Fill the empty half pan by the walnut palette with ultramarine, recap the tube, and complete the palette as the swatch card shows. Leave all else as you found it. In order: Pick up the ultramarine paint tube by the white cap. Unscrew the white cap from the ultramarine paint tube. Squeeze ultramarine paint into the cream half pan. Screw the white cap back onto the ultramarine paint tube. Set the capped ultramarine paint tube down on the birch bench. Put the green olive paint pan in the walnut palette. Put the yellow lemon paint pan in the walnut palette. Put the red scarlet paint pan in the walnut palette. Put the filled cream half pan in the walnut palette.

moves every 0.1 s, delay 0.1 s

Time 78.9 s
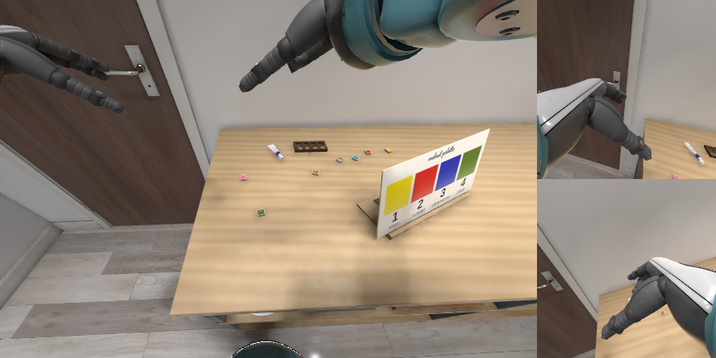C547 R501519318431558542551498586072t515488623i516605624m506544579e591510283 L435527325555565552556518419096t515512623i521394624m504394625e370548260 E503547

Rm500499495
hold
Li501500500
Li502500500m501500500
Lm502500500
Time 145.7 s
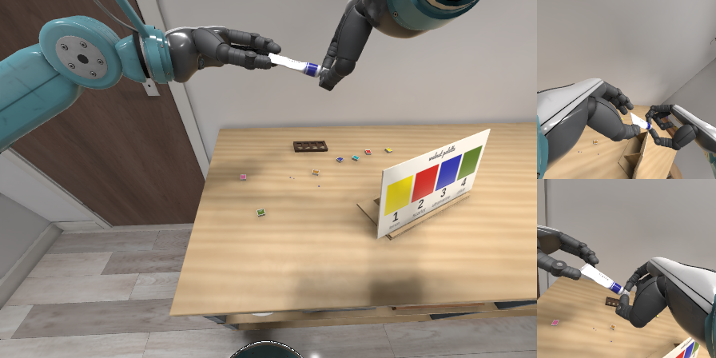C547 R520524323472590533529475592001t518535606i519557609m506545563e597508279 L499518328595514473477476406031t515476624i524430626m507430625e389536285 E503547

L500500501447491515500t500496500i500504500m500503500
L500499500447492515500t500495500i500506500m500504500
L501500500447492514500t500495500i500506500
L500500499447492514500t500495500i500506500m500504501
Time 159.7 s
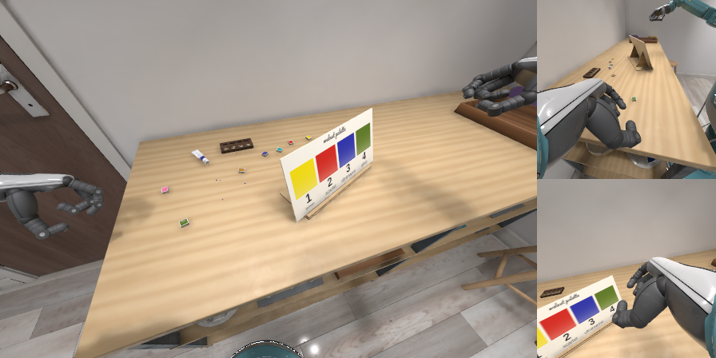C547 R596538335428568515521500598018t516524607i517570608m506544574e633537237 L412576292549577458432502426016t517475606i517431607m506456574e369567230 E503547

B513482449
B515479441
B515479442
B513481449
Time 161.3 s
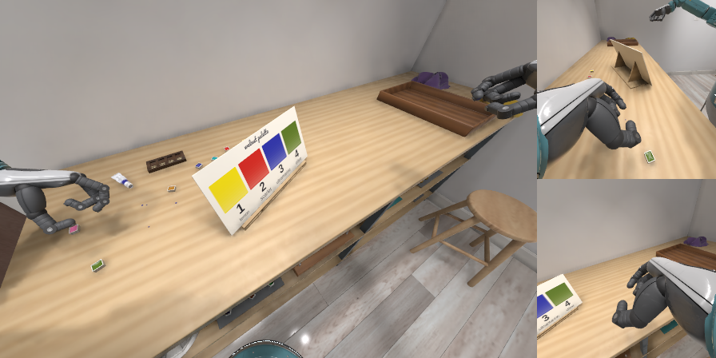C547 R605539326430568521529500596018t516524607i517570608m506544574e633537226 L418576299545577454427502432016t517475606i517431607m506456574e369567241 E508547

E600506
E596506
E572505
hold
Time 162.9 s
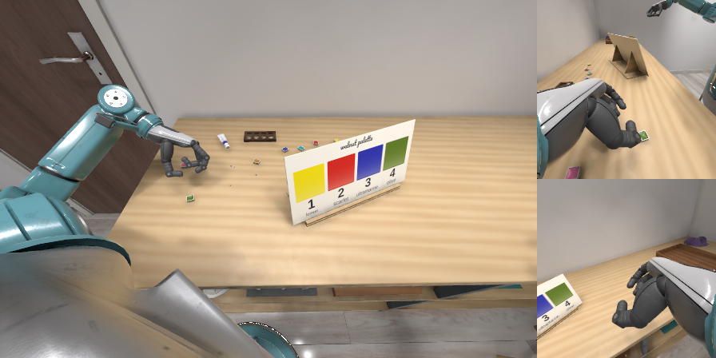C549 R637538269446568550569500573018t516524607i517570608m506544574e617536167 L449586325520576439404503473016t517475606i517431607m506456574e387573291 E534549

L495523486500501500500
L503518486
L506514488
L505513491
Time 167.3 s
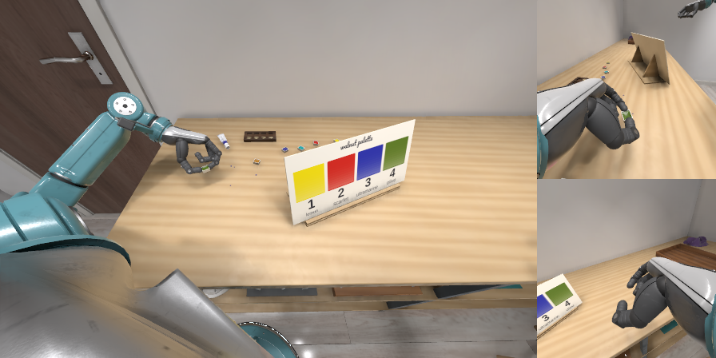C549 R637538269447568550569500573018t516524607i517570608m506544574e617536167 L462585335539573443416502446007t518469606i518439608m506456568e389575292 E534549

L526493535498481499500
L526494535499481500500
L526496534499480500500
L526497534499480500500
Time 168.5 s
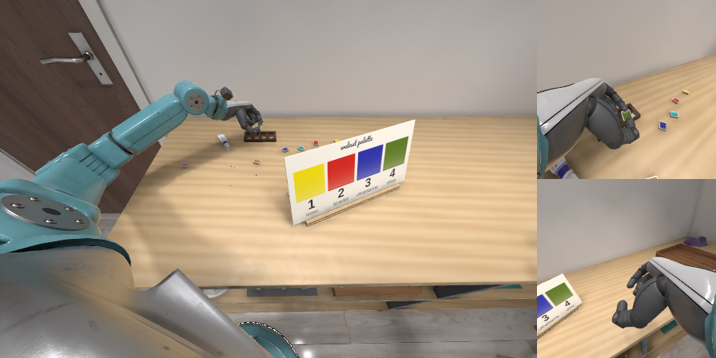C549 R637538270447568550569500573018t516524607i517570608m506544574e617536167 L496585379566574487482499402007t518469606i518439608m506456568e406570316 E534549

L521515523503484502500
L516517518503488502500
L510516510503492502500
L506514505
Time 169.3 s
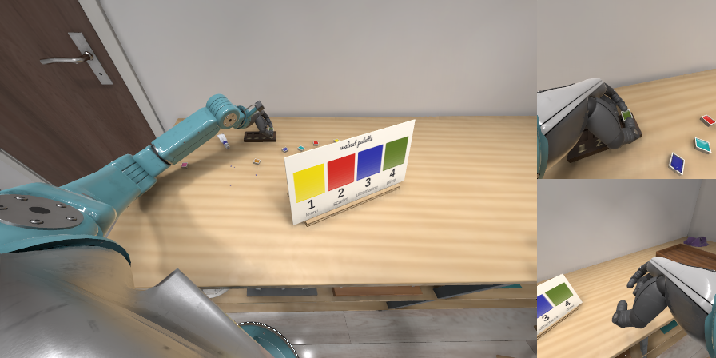C549 R637538270447568550569500573018t516524607i517570608m506544574e617536167 L504594388565576503502503400007t518469606i518439608m506456568e418578318 E534549

hold
hold
hold
hold
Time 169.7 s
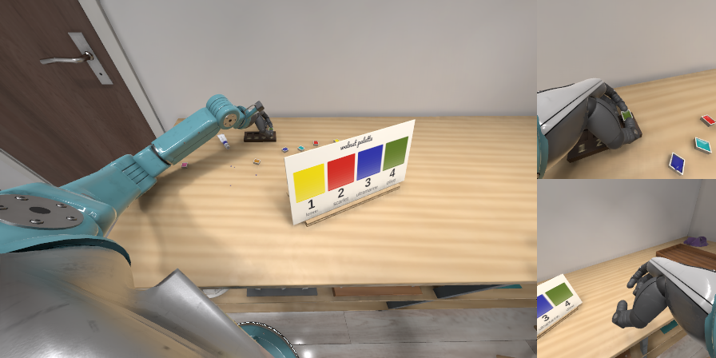C549 R637538270446568550569500573018t516524607i517570608m506544574e617536167 L504594388565576503502503400007t518469606i518439608m506456568e418578317 E534549

L500500500500500501500
L499501500498500503500
L499502499496500505500
L500503499494500509500
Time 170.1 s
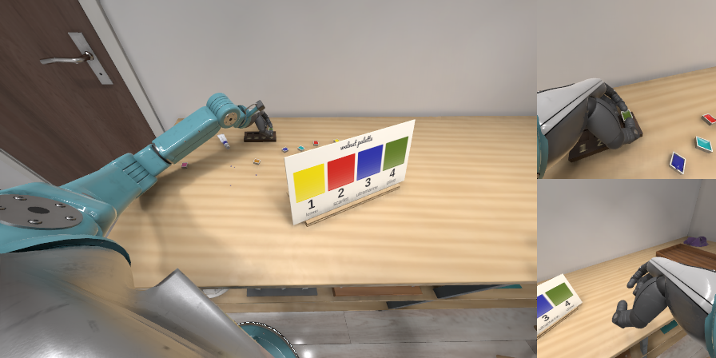C549 R637538270447568550569500573018t516524607i517570608m506544574e617536167 L503595388561579501502500400007t518469606i518439608m506456568e419577319 E534549

L500504499492500513500
L500503500493500512500
L500502500495500508500
L500502500
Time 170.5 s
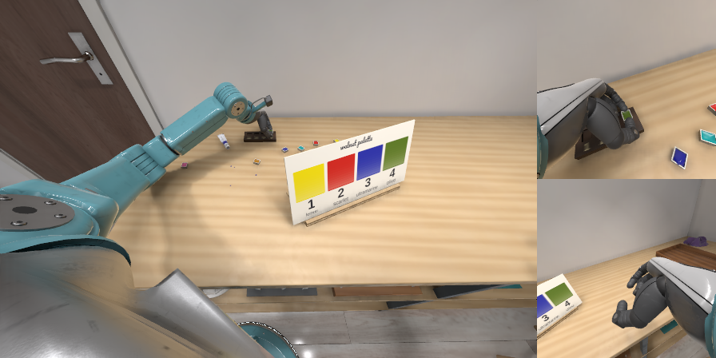C549 R637538270447568550569500573018t516524607i517570608m506544574e617536167 L503596388549587494502491400007t518469606i518439608m506456568e424574323 E534549

L500502501
L501502502
L501502502
hold
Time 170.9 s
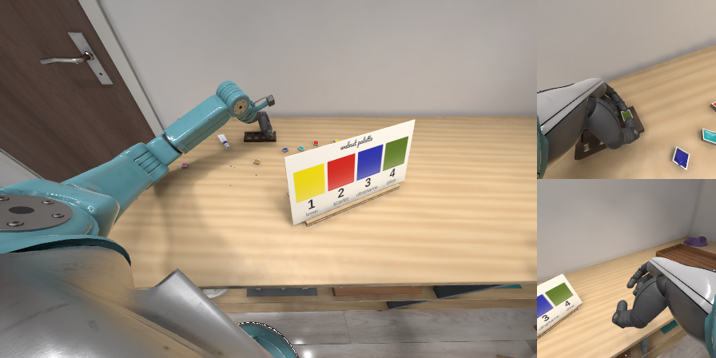C549 R637538270447568550569500573018t516524607i517570608m506544574e617536167 L503597388548587493502491400007t518469606i518439608m506456568e425574323 E534549

L501501501
L501502501
L501502501
L500503500501500497500
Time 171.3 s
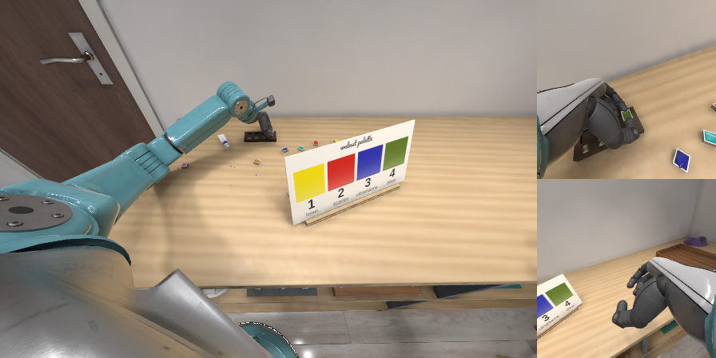C549 R637538270447568550569500573018t516524607i517570608m506544574e617536167 L503597389548587493502491400007t518470606i518439607m506456568e426575323 E534549

L500503500503500494500
L499504499505500491500
L499504499506499490500
L499504499505499491500
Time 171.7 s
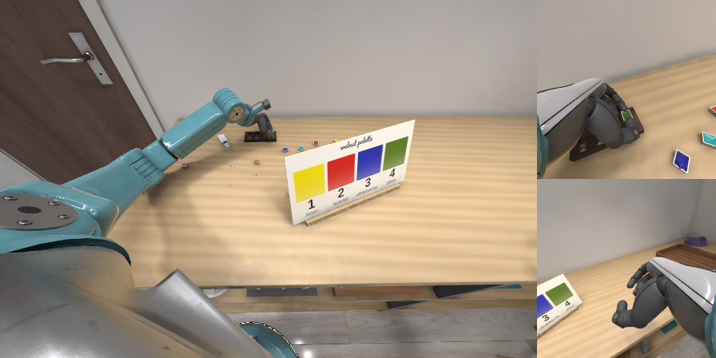C549 R637538270446568550569500573018t516524607i517570608m506544574e617536167 L504597389558582499502498400007t518470606i518439607m506456568e421577320 E534549

L499504499504500492500
L499504499502500495500i500501500
Lt500501500i500499500
Lt500502501
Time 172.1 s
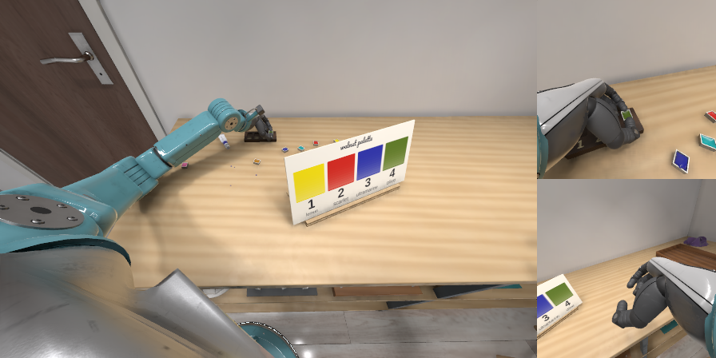C549 R637538270446568550569500573018t516524607i517570608m506544574e617536167 L504597389564577503502501400007t519469606i518439607m506456568e418579317 E534549

Lt500503501i500498500
Lt499503501i500498500
hold
L500503500500500500500i499498500
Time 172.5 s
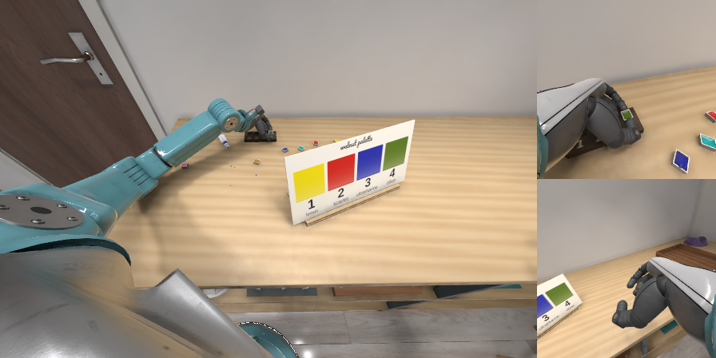C549 R637538270447568550569500573018t516524607i517570608m506544574e617536167 L504598388564577502502501400010t519471606i518437607m506456568e418579317 E534549

Lt498503500
L500501500i499498500
L499500500t498503501
L499497499t498502501i500499501
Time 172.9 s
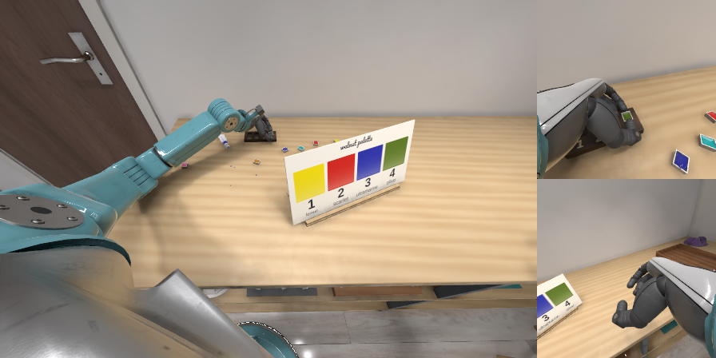C549 R637538270446568550569500573018t516524607i517570608m506544574e617536167 L504597388564577502502501400012t518473606i518436607m506456568e418579317 E534549

L499494498t498503501i500498500
L499492495i500498500m500500501
L498492492t500499500m500500503
Lm500500504
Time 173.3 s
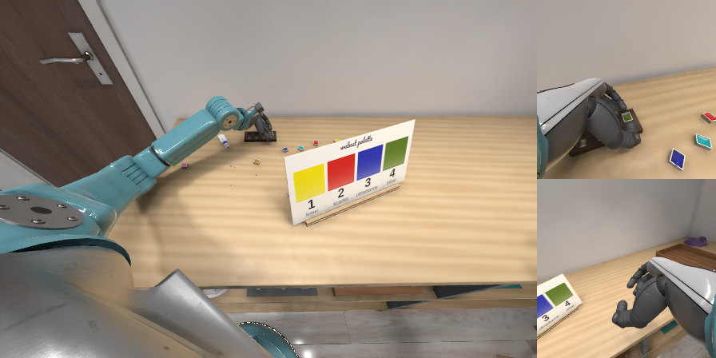C549 R637538270446568550569500573018t516524607i517570608m506544574e617536167 L503595386564577503502501400016t516475607i518433607m506456569e417578317 E534549

L499499498i500499501m500500504
L500500500m500500503
Lm500500502
hold
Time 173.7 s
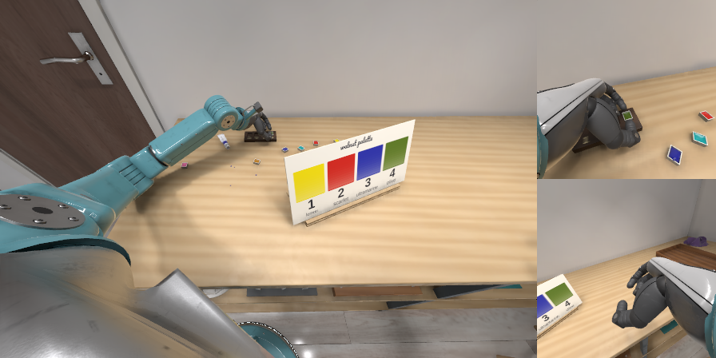C549 R637538270447568550569500573018t516524607i517570608m506544574e617536167 L503594386564577503502501400014t517474607i518432608m506457573e416578317 E534549

hold
hold
Le495492503
Le490483507
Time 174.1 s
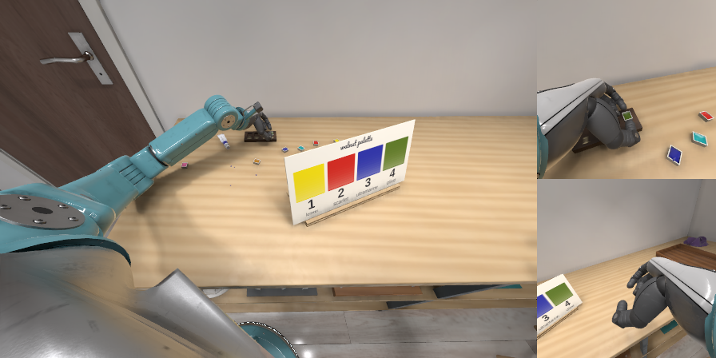C549 R637538270446568550569500573018t516524607i517570608m506544574e617536167 L503594386564577502502501400014t517473607i518432608m506457574e416577317 E534549

L500499500e488477508
Le489476508
Le491476507
Le493478506
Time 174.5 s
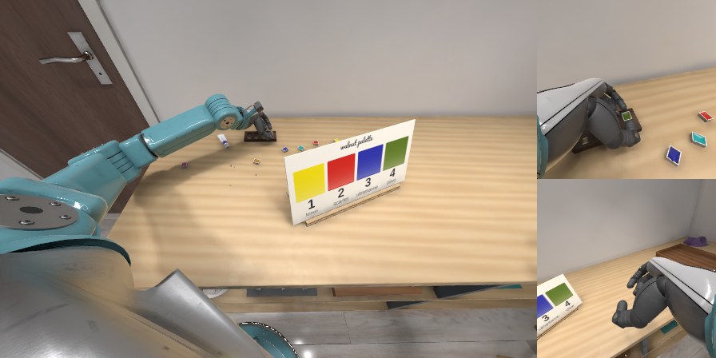C549 R636538269447568550569500573018t516524607i517570608m506544574e617536167 L503594386564577503502502400014t517473607i518432608m506457574e411567320 E534549

Le494479505
Le495480505
hold
Le498493502
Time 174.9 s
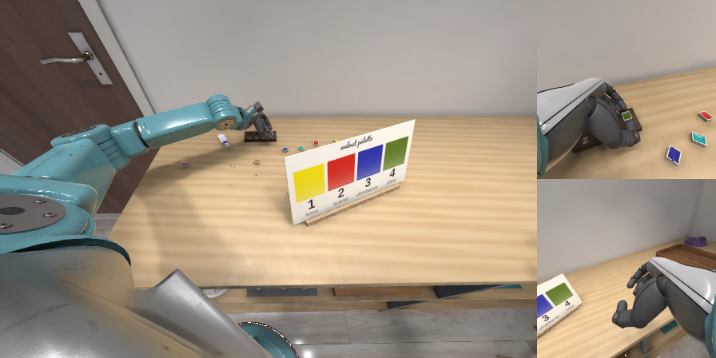C549 R637538270446568550569500573018t516524607i517570608m506544574e617536167 L503594386564577503503501400014t517473607i518432608m506457574e409560322 E534549

hold
hold
hold
hold
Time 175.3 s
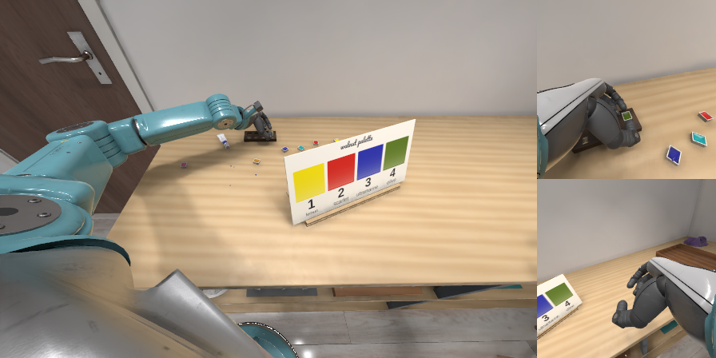C549 R636538269447568550569500573018t516524607i517570608m506544574e617536167 L503594386564577503502501400014t517473607i518432608m506457574e409559323 E534549

L499497500
L500493500
L505487500
L513483499500499499500t500502500i499499500
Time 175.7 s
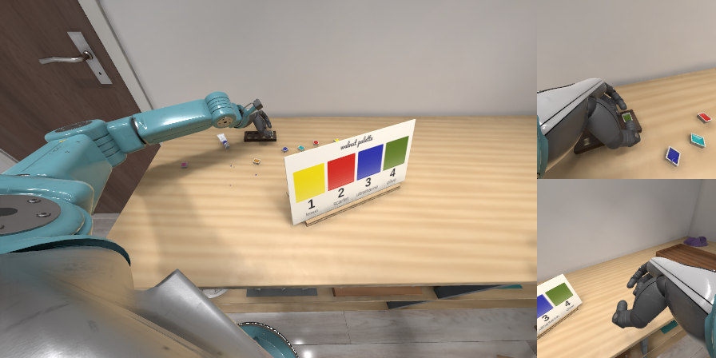C549 R636538269447568550569500573018t516524607i517570608m506544574e617536167 L503591386564577503502501400014t517473607i518432608m506457574e410558323 E534549

L525481498500497499500
L536483496500496499500
L544488495501495499500i500499500
L549494494501495499500
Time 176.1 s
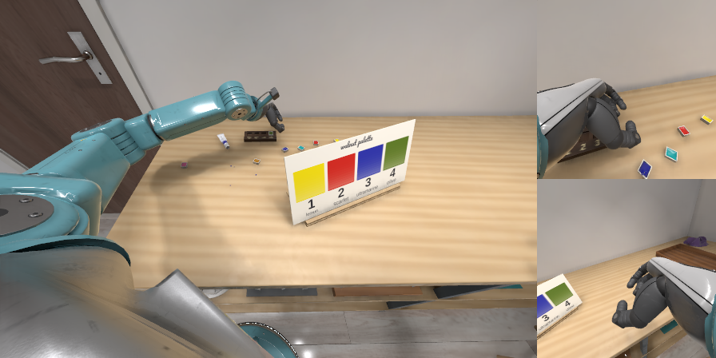C549 R636538269447568550569500573018t516524607i517570608m506544574e617536167 L515584385565576505507501400016t517475607i517431608m506457574e417560326 E534549

L552500492501495499500e548511509
L552504490501494498500e549510506
L551507489501494498500
L549512488501495499500
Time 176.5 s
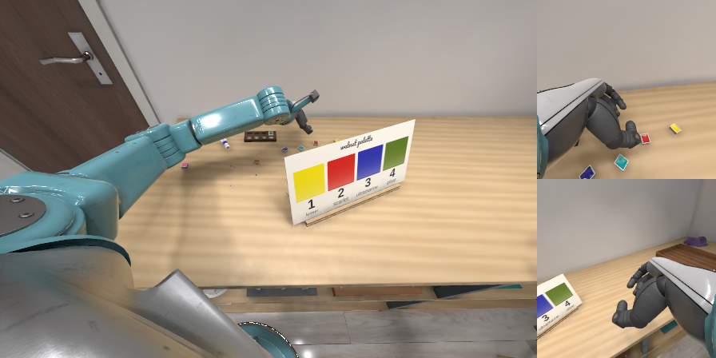C549 R637538270447568550569500573018t516524607i517570608m506544574e617536167 L536585381566574511515502401017t517475607i517431608m506457574e437565330 E534549

L543513489501496499500
L535513490501497499500
L524510493501497499500
L514507495
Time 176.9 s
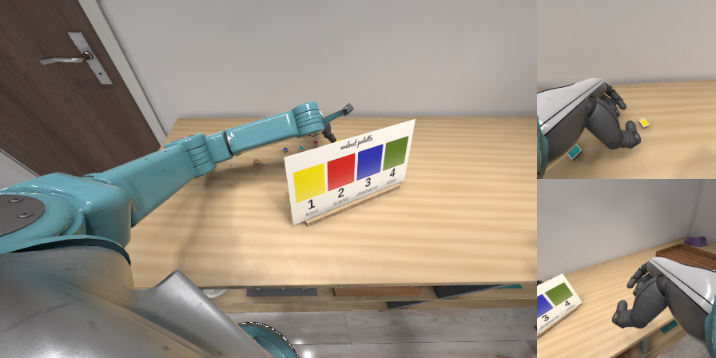C549 R637538269447568550569500573018t516524607i517570608m506544574e617536167 L554590377566573516521503402017t517475607i517431608m506457574e457570328 E534549

L506503498
hold
hold
hold
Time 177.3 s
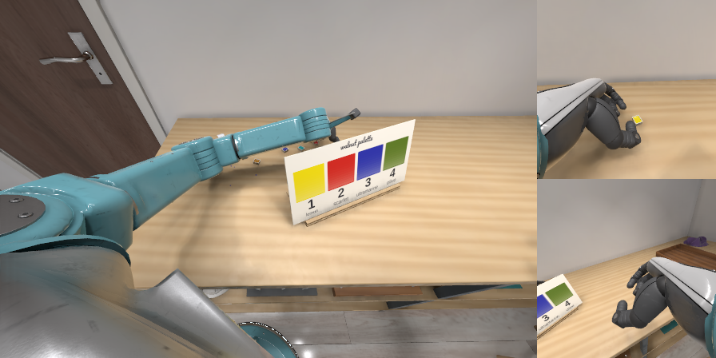C549 R637538269447568550569500573018t516524607i517570608m506544574e617536167 L556591376566573517521503402017t517475607i517431608m506457574e459571327 E534549

hold
hold
hold
L502503501
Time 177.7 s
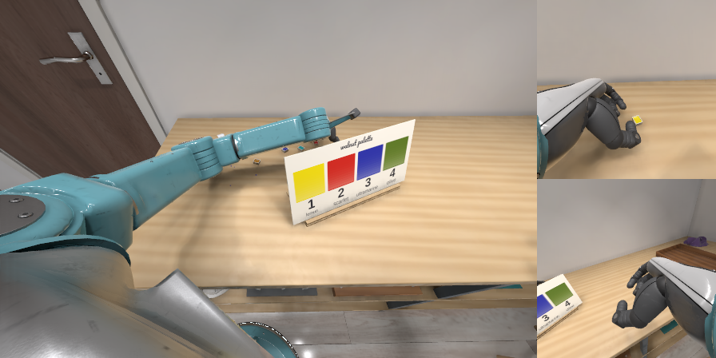C549 R637538269446568550569500573018t516524607i517570608m506544574e617536167 L556591376566573517521503402017t517475607i517431608m506457574e459571327 E534549

L505506503e504498500
L510510506500501500500
L513512508500502500500
L512514507
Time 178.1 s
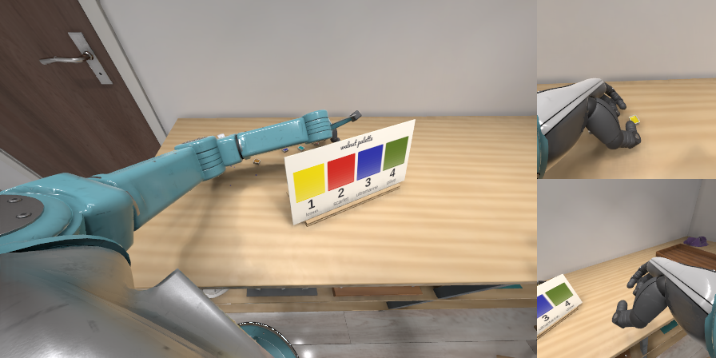C549 R637538269447568550569500573018t516524607i517570608m506544574e617536167 L559595378566573516520503402017t517475607i517431608m506457574e463571326 E534549

L510513505
L506512503
L503511501
L500507500
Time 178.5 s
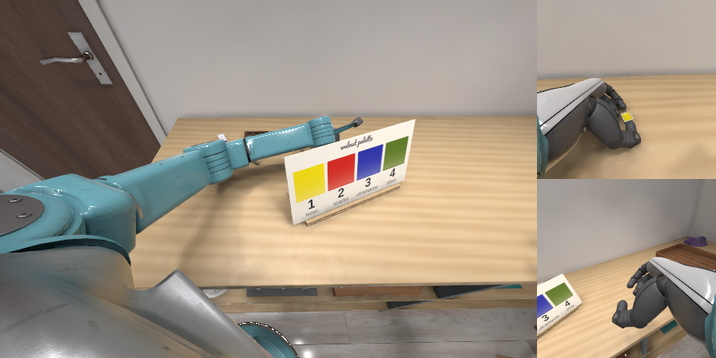C549 R637538269447568550569500573018t516524607i517570608m506544574e617536167 L562600380566573516519503402017t517475606i517431608m506457574e466572325 E534549

L499505500
hold
hold
L500502500t498501501
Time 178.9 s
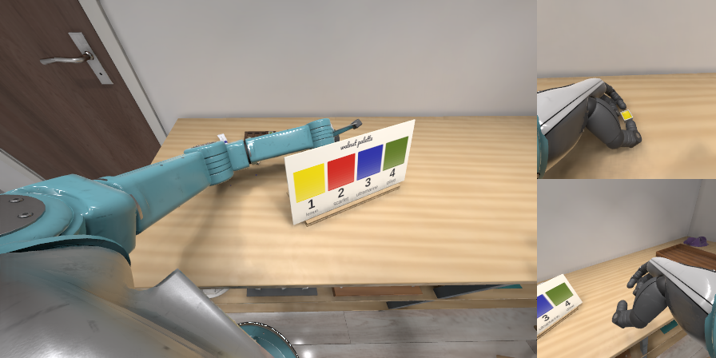C549 R637538270447568550569500573018t516524607i517570608m506544574e617536167 L562600380567573515519503402016t518475606i517431608m506457574e466572325 E534549

L500499500t499498501i500503500
L500499500500500500500t499496501i500505500
Lt500496500i501505500
L499500500t500496500i501505500
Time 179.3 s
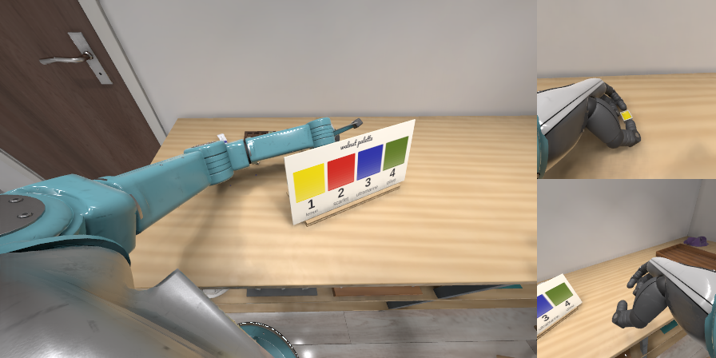C549 R637538269446568550569500573018t516524607i517570608m506544574e617536167 L562600380567573515519503402013t518473607i517434608m506457574e466572325 E534549

Li501505500
Li500505500
Lt500502500i500501500
Lt500500499i500501499m500500499
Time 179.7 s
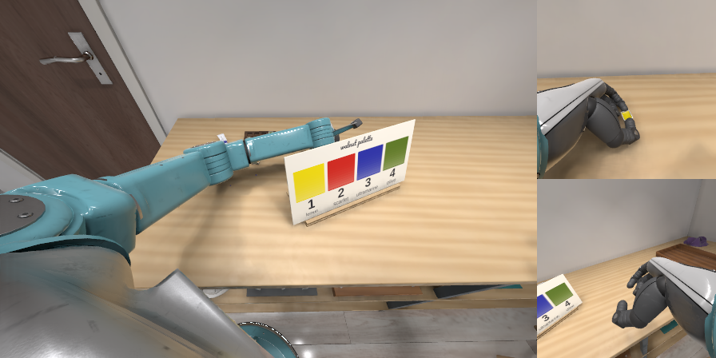C549 R637538269447568550569500573018t516524607i517570608m506544574e617536167 L562600380567573515519503402008t518471607i518439608m506457574e466572325 E534549

Lm500500497
Lt500497499i500503499
Lm500500497
Lm500500497
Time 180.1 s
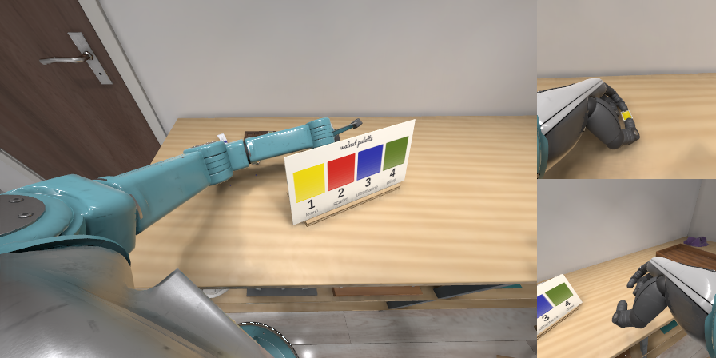C549 R637538269447568550569500573018t516524607i517570608m506544574e617536167 L562600380567573515519503402008t518470606i518439608m506456571e466572325 E534549

hold
hold
L500499500
L500497500
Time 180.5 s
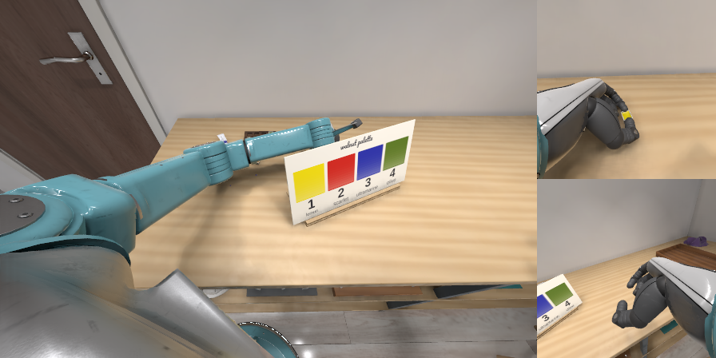C549 R637538269447568550569500573018t516524607i517570608m506544574e617536167 L562600380567573515519503402007t518469606i518439608m506456569e466572325 E534549

L500493500
L499488500
L494484501500501500500
L486481501500502500500e484491508
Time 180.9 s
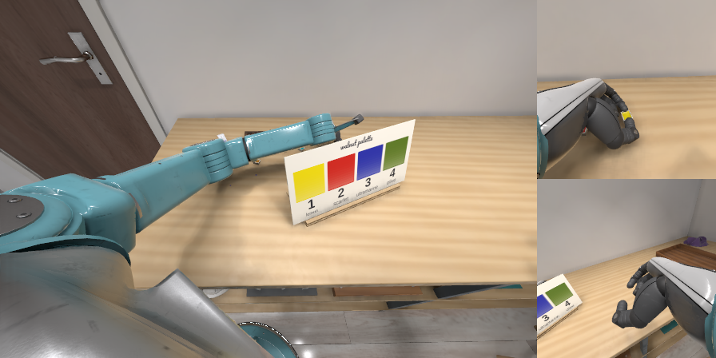C549 R637538269446568550569500573018t516524607i517570608m506544574e617536167 L561595380567573515519503402007t518469606i518439608m506456569e464571326 E534549

L475482503500503500500e472492510
L464485504500504500500e461494509
L454490505499505500500e452496506
L448491506499505500500e446494503
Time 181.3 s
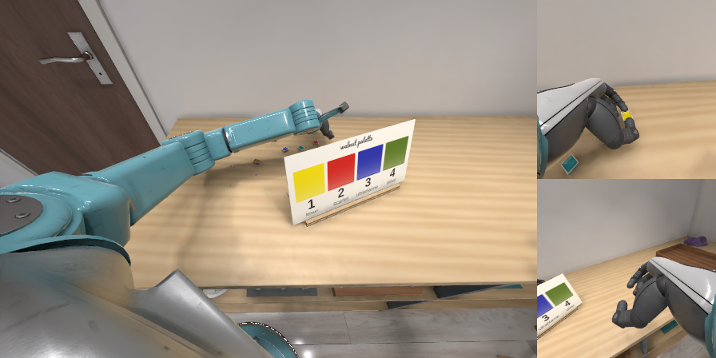C549 R637538269446568550569500573018t516524607i517570608m506544574e617536167 L547589381567573512514503401007t518469606i518439608m506456569e449568329 E534549

L446494506500505500500e444492499
L446496506500506500500e445489495
L446498506499506500500e446487492
L445499506499506500500e448484489
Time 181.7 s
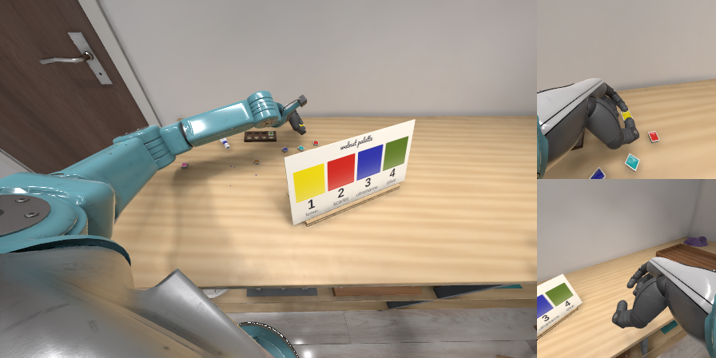C549 R637538270446568550569500573018t516524607i517570608m506544574e617536167 L527587383568573507507503400007t518469606i518439608m506456569e431565329 E534549

L446502506500506500500e451482486
L446502507500506500500
L446504506500505500500
L448505506500505500500
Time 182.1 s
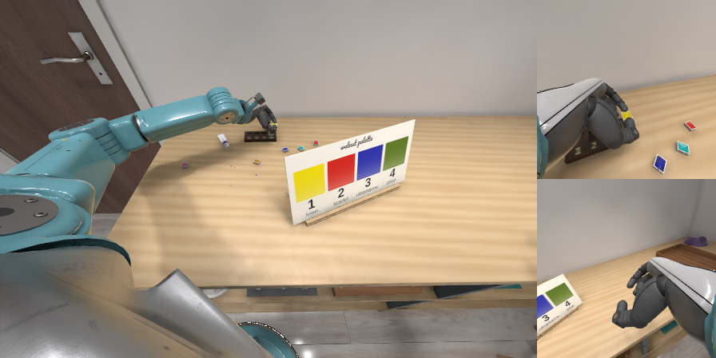C549 R637538270446568550569500573018t516524607i517570608m506544574e617536167 L501588386568573501498503400007t518469606i518439608m506456569e406556322 E534549

L456508505500505500500
L465510504
L477511503499502500500
L488511501
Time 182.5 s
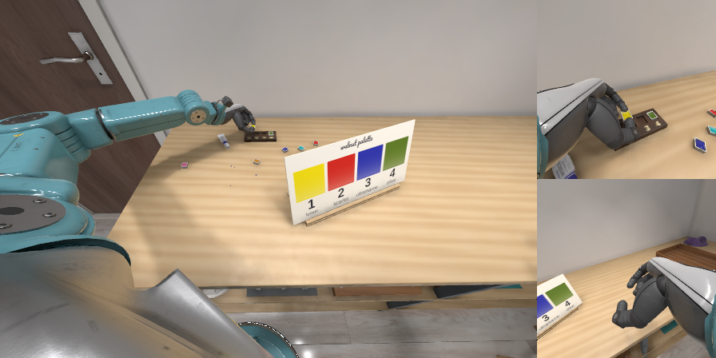C549 R637538270446568550569500573018t516524607i517570608m506544574e617536167 L486591388569573497493503400007t518469606i518439608m506456569e397550316 E534549

L496509501
L499505500
L500502500
hold
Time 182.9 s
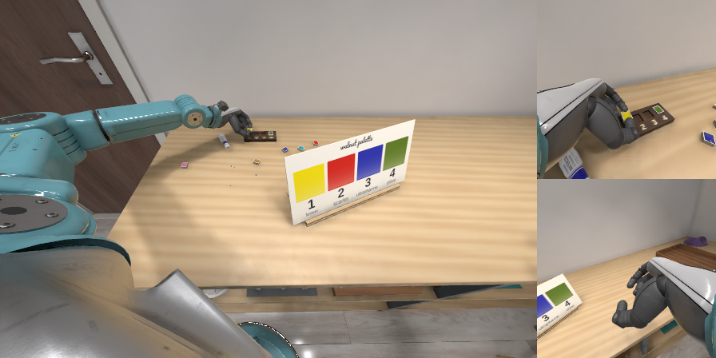C549 R637538270447568550569500573018t516524607i517570608m506544574e617536167 L485594388568573497492503400007t518469606i518439608m506456569e397550316 E534549

Li501503498
hold
hold
L501500500499500503500
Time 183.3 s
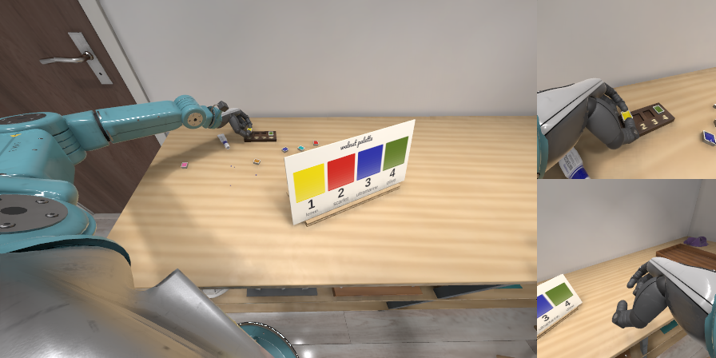C549 R637538270447568550569500573018t516524607i517570608m506544574e617536167 L485594388568573497492503400007t518469606i518439608m506456569e397550316 E534549

L500501499497499506500
L500503499494497510500
L499504499492496513500
L499503500493497511500
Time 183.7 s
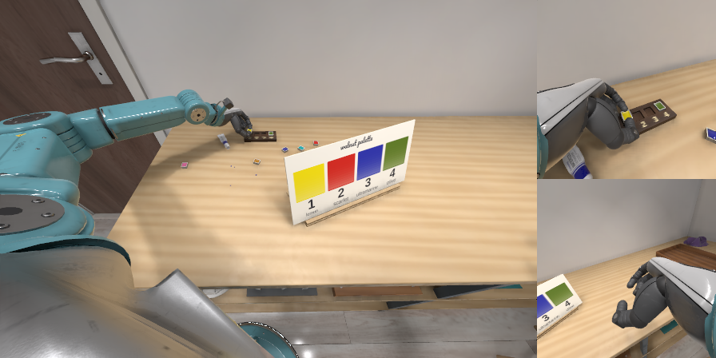C549 R637538270447568550569500573018t516524607i517570608m506544574e617536167 L484595388558581493496494400007t518469607i518439608m506456569e400551318 E534549

L500502500495498508500
hold
L501502501499499502500
hold
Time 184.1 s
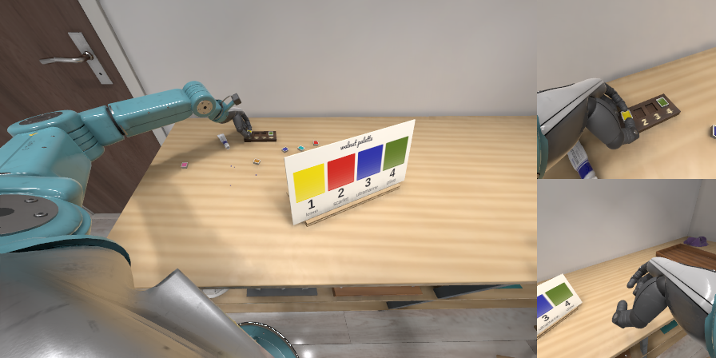C549 R637538270447568550569500573018t516524607i517570608m506544574e617536167 L484596388552585490499489401007t518469607i518439608m506456569e402552320 E534549

L501502501
L501502501
L502502501
L502501501
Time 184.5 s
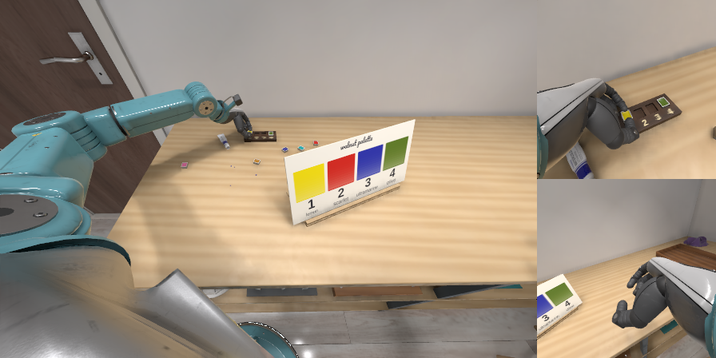C549 R637538270447568550569500573018t516524607i517570608m506544574e617536167 L484597388552585490499489401007t518469607i518439608m506456569e403553320 E534549

L501501501501500499500
L500502501502500496500
L499502500504500493500
L499503500505500491500
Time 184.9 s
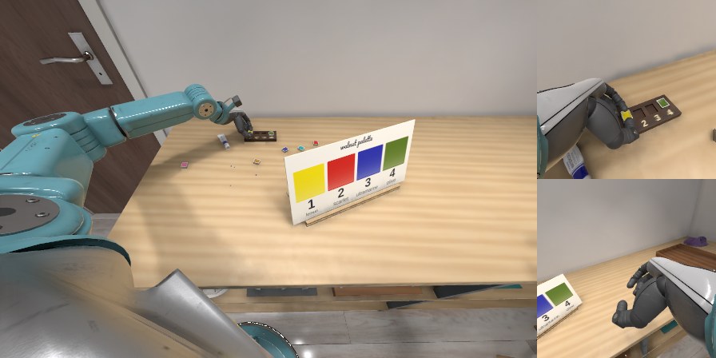C549 R637538270446568550569500573018t516524607i517570608m506544574e617536167 L485597389555583492499492400007t518469607i518439607m506456569e403553320 E534549

L499503500505500490500
L498503499505500491500
L498502498504500492500i500502500
L499502499503500495500t499500500i500501500
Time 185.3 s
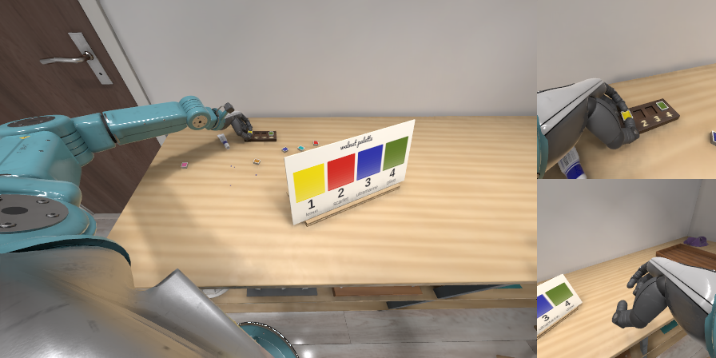C549 R637538270446568550569500573018t516524607i517570608m506544574e617536167 L485597388567574499498500400007t518469606i518439608m506456569e398552316 E534549

Lt499501500i500500499
Lt499502500i500499499
Lt499503500i500498499
hold
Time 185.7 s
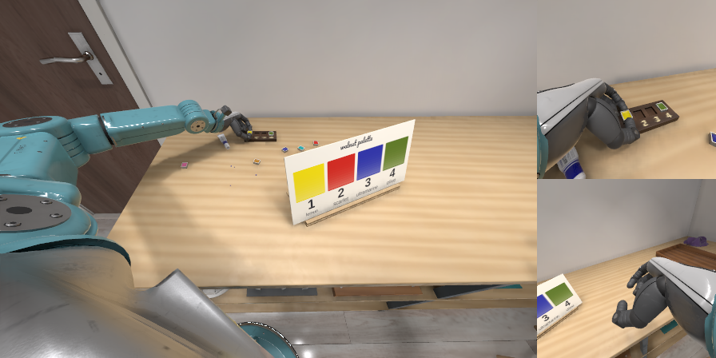C549 R637538270446568550569500573018t516524607i517570608m506544574e617536167 L485597388568573500498501400008t518470606i518438607m506456569e397552316 E534549

Li500499500
L500500499t499502501
L500498499
L499496499
